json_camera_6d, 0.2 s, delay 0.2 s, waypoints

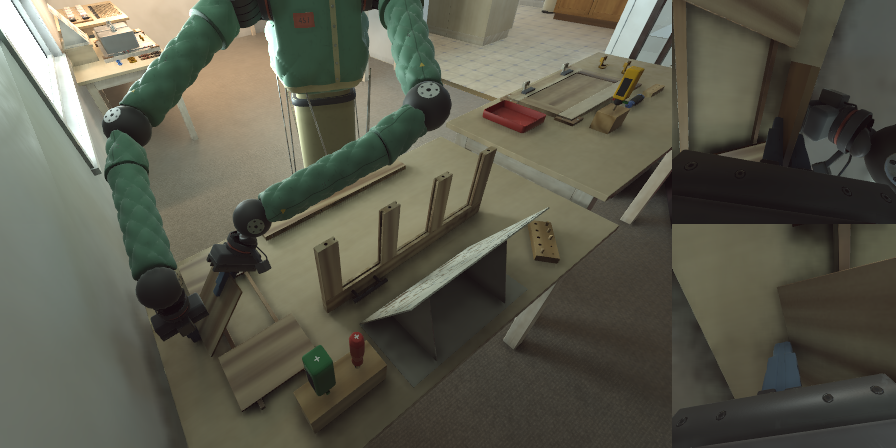R -358 285 851, 7 72 69, 80 -45 40, 0. L -283 162 822, -45 84 29, -66 -10 -75, 5. Base. Camera 782, -7 -72 -69
{"right": {"position": [-0.358, 0.285, 0.851], "rotation": [-0.600, -0.526, 0.603, 0.797, -0.455, 0.397], "gripper": 0.000}, "left": {"position": [-0.283, 0.162, 0.822], "rotation": [0.602, 0.527, -0.600, -0.659, -0.097, -0.746], "gripper": 0.005}, "base": [0.000, 0.000, 0.000]}

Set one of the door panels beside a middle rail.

{"right": {"position": [-0.374, 0.278, 0.830], "rotation": [-0.612, -0.519, 0.596, 0.788, -0.463, 0.406], "gripper": 0.000}, "left": {"position": [-0.262, 0.130, 0.810], "rotation": [0.603, 0.525, -0.600, -0.660, -0.095, -0.746], "gripper": 0.000}, "base": [0.000, 0.000, -0.001]}
